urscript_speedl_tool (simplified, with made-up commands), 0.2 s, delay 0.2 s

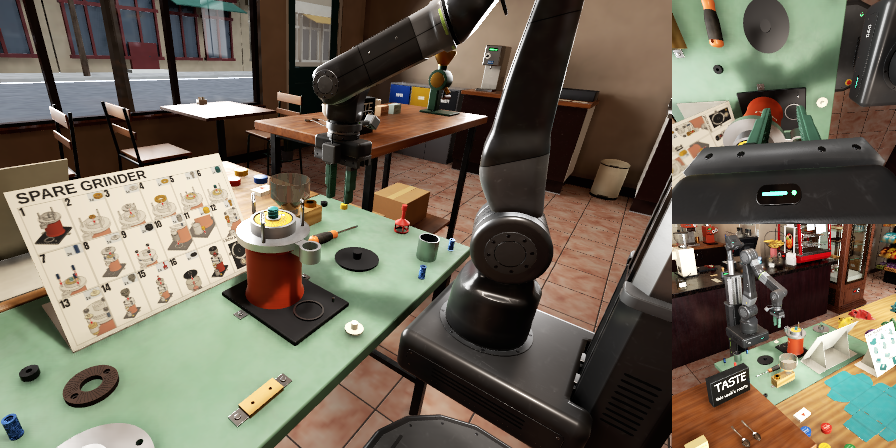R 22 277 724, -1 100 -1, 77 0 -63, 36. Base. Camera 515, 2 43 90, 100 -5 0

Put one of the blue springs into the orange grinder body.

speedl(in_tool([0.185, 0.131, 0.121, 0.00, 0.00, 0.00]), a=5)
rq_move(172)
set_base([0.000, 0.000, 0.00])
